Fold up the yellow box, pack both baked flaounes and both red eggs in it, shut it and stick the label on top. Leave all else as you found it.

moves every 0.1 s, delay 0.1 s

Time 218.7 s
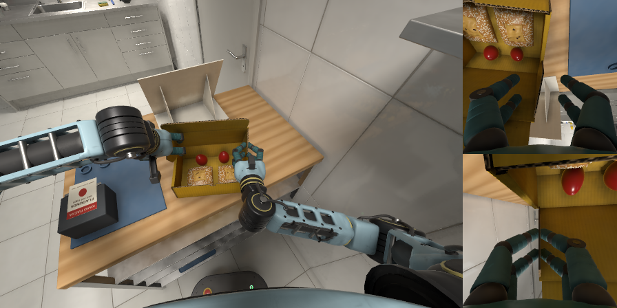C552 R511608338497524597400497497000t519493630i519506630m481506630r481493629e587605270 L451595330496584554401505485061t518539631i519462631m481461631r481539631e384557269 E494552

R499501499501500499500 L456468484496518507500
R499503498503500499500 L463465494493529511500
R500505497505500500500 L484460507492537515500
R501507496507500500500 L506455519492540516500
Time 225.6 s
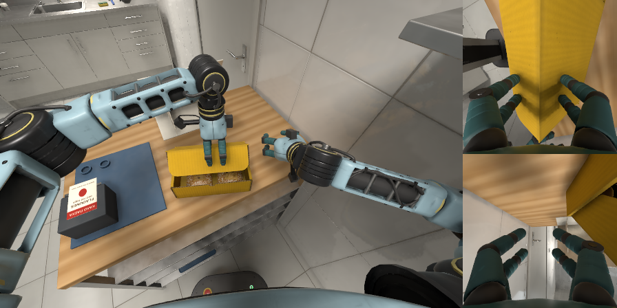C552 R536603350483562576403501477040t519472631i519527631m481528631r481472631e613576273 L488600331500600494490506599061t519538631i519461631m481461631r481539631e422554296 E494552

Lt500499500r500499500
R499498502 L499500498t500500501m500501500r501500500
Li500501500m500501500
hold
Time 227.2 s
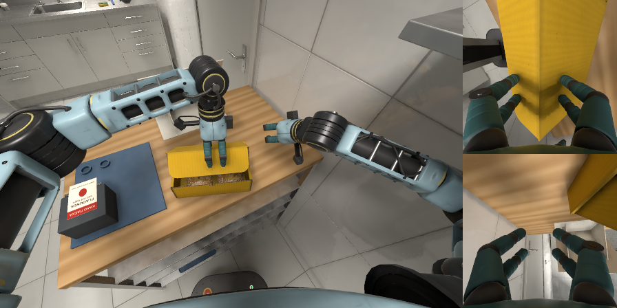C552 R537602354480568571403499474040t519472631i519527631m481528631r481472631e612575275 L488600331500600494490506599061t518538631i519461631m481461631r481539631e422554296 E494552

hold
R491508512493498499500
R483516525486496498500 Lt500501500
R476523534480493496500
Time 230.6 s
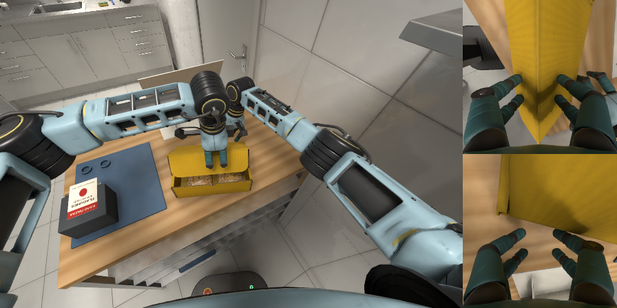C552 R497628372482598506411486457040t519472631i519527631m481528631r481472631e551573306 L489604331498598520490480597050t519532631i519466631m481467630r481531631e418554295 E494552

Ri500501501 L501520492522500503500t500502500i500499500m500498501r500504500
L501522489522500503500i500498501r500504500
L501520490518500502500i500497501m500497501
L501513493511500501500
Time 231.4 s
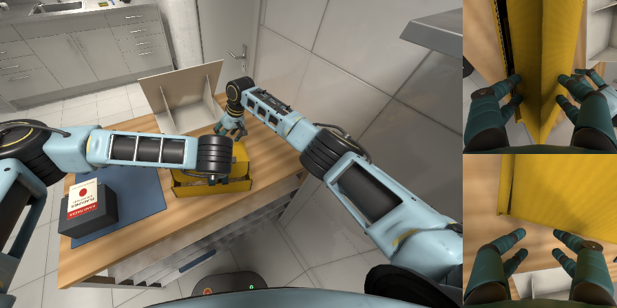C552 R497628372482598505411486457040t519472631i519528631m481528631r481472631e551573306 L489612328495586550491450586054t519534631i519464631m481464631r481535631e416556294 E494552

Ri500500499 Li500502500
Lm500502500
hold
Li500502500
Lt499500500i500503500m500503500
L500501500501500500500
R501499499 L500503500503500500500
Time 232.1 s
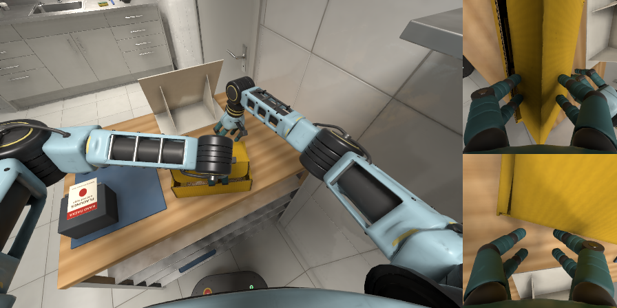C552 R497628372482598505411486457040t519472631i519528631m481528631r481472631e551573306 L489612328495586550491450586054t519535631i519464631m481464631r481535631e416556294 E494552

Ri500500501 L501506499i500503500
L501508497m500503500
L501507496496500500500
L500503497488500499500i500503500
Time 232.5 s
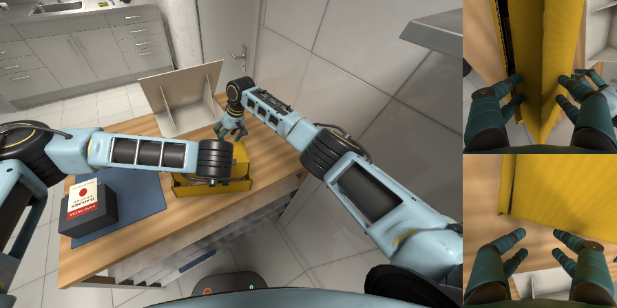C552 R497628372482598505411486457040t519472631i519528631m481528631r481472631e551573306 L489613327495585552491448585054t518535631i519465631m481465631r481535631e417557294 E494552

L500500497481500498500t501499501
L500500497478500497500r500498501
L501503497477500497500i500503499
L500505496477500497500t500498500r500497501
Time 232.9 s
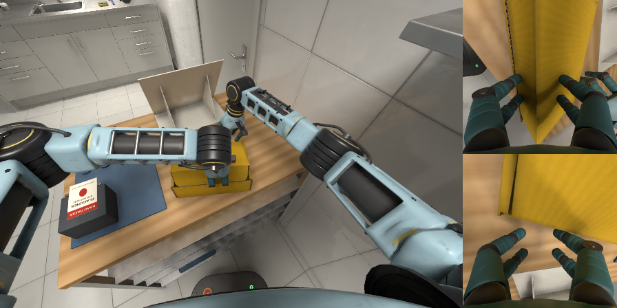C552 R497628372482598505411486457040t519472631i519528631m481528631r481472631e551573306 L489614326496594533490466594053t519536632i519467631m481466631r481536631e416558294 E494552

L501508495478500497500i500499500m500499500
L501512494478500497500i500498500r500498500
L501514495482500498500t500498500
L500513496488500499500t500498499
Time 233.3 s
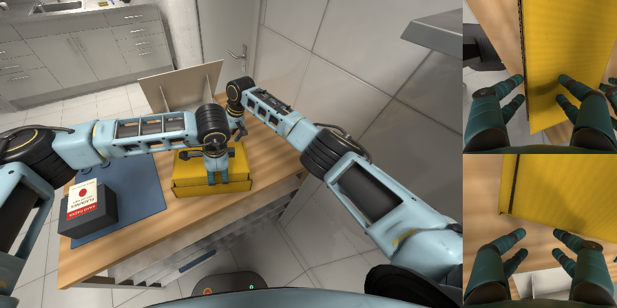C552 R497628372482598505411486457040t519472631i519528631m481528631r481472631e552573306 L490617324499600508490492599052t519535632i519467631m481466631r481535632e418561294 E494552

L500511497494500499500
L500509497r500497499
L500507497t500501500
hold
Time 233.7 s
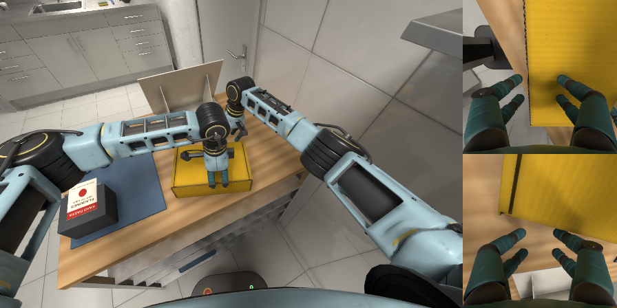C552 R497628372482598505411486457040t519472631i519528631m481528631r481472631e551573306 L489620323500600501489499599051t519533631i519466631m481466631r481536631e419562294 E494552

hold
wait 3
R501499498 Lt500501501
R502498498 Lr500500501
Lr500501501
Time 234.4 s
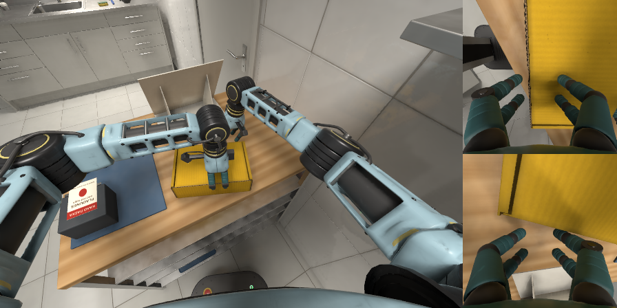C552 R497628372482598505411486457040t519472631i519528631m481528631r481472631e552574306 L490621323500600501489499599052t519534631i519466631m481466631r481533631e419563294 E494552

hold
Lr500501500
Lt500501500
Lr500502500
R500493499500498499500t500505500i500495500m500495500r500505500 L500495499t500495500i500505501m500505500r500495500
R501475501501494498500 L500479499i500505500
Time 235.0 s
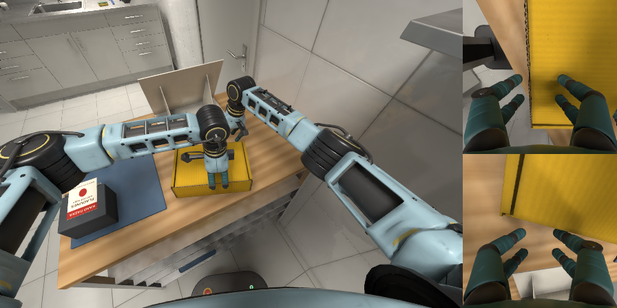C552 R498628372482598505411486457040t519472631i519528631m481528631r481472631e552573306 L490621323500600501489499599052t519534631i519466631m481466631r481534631e419563294 E494552

R505457501503487496500t500501500i500497499m500498500r500502500 L496462499t500495500i500505500m500505500
R516449495507474494500t500507499i500489497m500490498r500510498 L487454498t500493498i500510498m500510498r500490498
R529452488509463491500t500502500i500497500m500498500r500502500 L475457496t500498500i500501500m500502500r500498500
R541461480511456488500t500501500i500501500m500500501r500500501 L463466494i500500501
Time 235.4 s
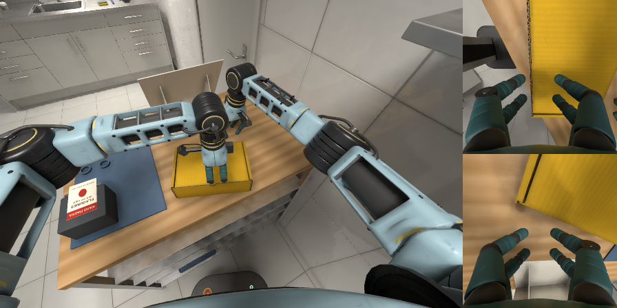C552 R499617372485599506418491444030t519476631i519522631m481523631r481477631e554569307 L488612323501600501489499599040t519528631i519472631m481472631r481528631e417559293 E494552

R549469476511454487500i500504501m500503501r500497501 L455475494i500498501
R552474474511454487500 L450481494i500499500
R553476473510453487500 L448483494499500501500m500499500r500501500
R553476473510453487500 L447483493
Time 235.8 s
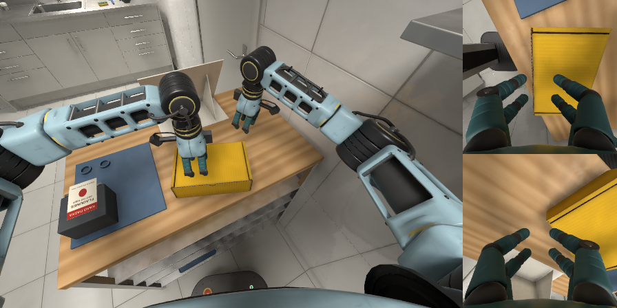C552 R517604364494599516463513408029t519477631i519522631m481523631r481477631e578568304 L472601321501600501489499599040t519528631i519472631m481473631r481527631e402554286 E494552

R548478475509458488500 L453485494
R533485482506472492500e534490486 L468490495
hold
hold
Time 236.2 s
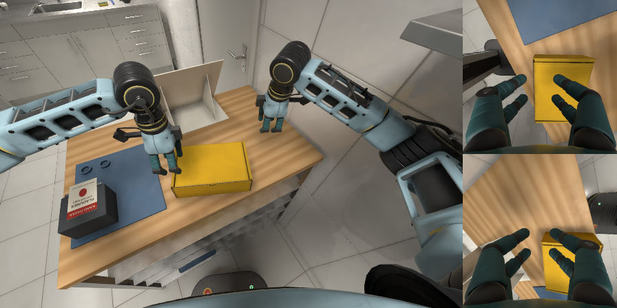C552 R531597357497597525508525403029t519477631i519523631m481523631r481477631e592565299 L458597320501600501489499599040t519528631i519472631m481472631r481528631e393553280 E494552

R501500499499499499500
R500500499
hold
L500499498
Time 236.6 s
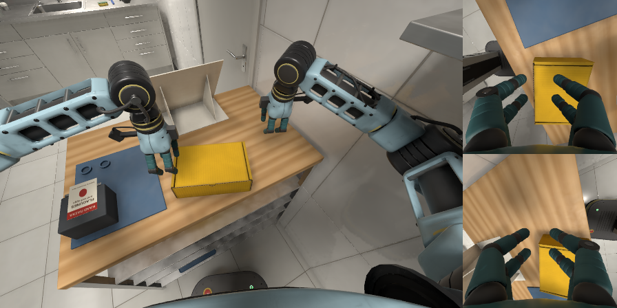C552 R532597357498597524510524403029t519477631i519523631m481523631r481477631e592565299 L457597320500600500489500599040t519528631i519472631m481472631r481528631e393553279 E494552

L500499498
L500499498
hold
hold
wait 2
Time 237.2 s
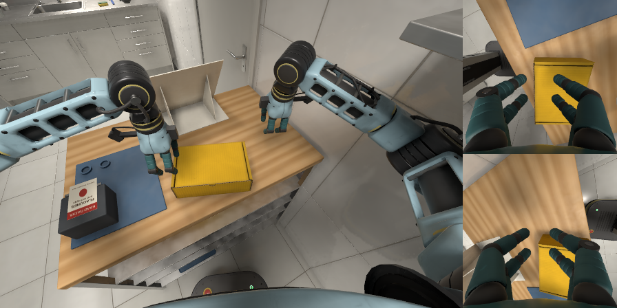C552 R532597357498597524510524403029t519477631i519523631m481523631r481477631e592565299 L457597320500600500489500599040t519528631i519472631m481472631r481528631e393553280 E494552

L499499500499502498500
L495498502497506495500
L489497506495512489500e492510491
L482495510495518483500e488516486
L474494513496522477500e484520480
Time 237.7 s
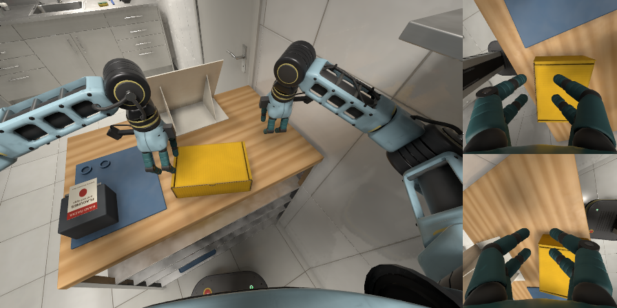C552 R532597357498597524510524403029t519477631i519523631m481523631r481477631e591565299 L455596321507600496499505600040t519528631i519472631m481472631r481528631e390555277 E494552

L465493514500525473500e482519476
L457491515505526470500e481518472
L451490515510525470500e482518470
L449490513515522472500e484514471
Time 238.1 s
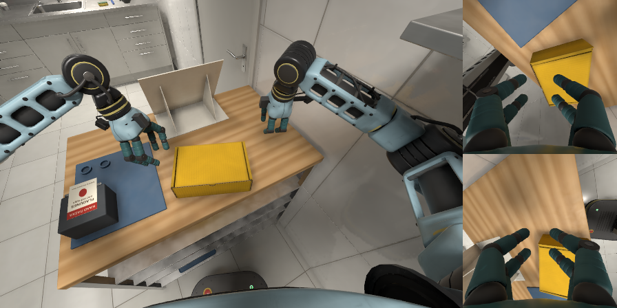C552 R532597357498597524510524403029t519477631i519523631m481523631r481477631e592565299 L444593326536592489529500596040t519528631i519472631m481472631r481528631e384561268 E494552

L450491510518519476500e486510473
L456491507518514481500e489506477
L465492504516510487500e492504483
L479495502510506492500
